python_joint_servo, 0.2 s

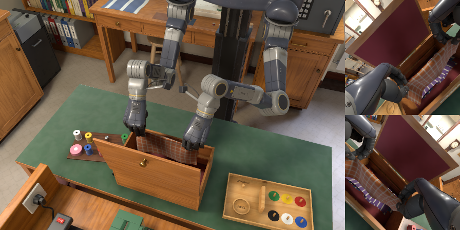R joints -3 51 0 80 8 -95 -9, 623 -142 202, 0 0 -100, 96 26 0, 0, tips 17 33 123, 22 52 124, 7 45 124, -10 43 56, -22 42 51. L joints 11 62 -48 80 27 -89 33, 609 50 202, 0 0 -100, -99 13 0, 0, tips 19 -37 122, 23 -55 124, 7 -44 124, -10 -43 56, -22 -42 51. Torso joints 582. Base. Camera 1179 239 1040, -61 -28 -75, -40 92 -2
right.servo_j([-0.050, 0.894, -0.008, 1.393, 0.132, -1.652, -0.156])
right.gripper.move(0.000)
right.move_thumb(0.017, 0.033, 0.123)
right.move_index(0.022, 0.052, 0.124)
right.move_middle(0.007, 0.045, 0.124)
right.move_ring(-0.010, 0.043, 0.056)
right.move_little(-0.022, 0.042, 0.051)
left.servo_j([0.194, 1.086, -0.842, 1.390, 0.474, -1.560, 0.576])
left.gripper.move(0.000)
left.move_thumb(0.019, -0.037, 0.122)
left.move_index(0.023, -0.055, 0.124)
left.move_middle(0.007, -0.044, 0.124)
left.move_ring(-0.010, -0.043, 0.056)
left.move_little(-0.022, -0.042, 0.051)
torso.move(0.582)
base.move(0.000, 0.000, 0.000)

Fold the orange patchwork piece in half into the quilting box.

right.move_thumb(0.016, 0.043, 0.121)
right.move_index(0.022, 0.050, 0.123)
right.move_middle(0.006, 0.040, 0.122)
left.move_thumb(0.016, -0.043, 0.121)
left.move_index(0.023, -0.054, 0.123)
left.move_middle(0.006, -0.040, 0.122)
left.move_ring(-0.011, -0.043, 0.056)
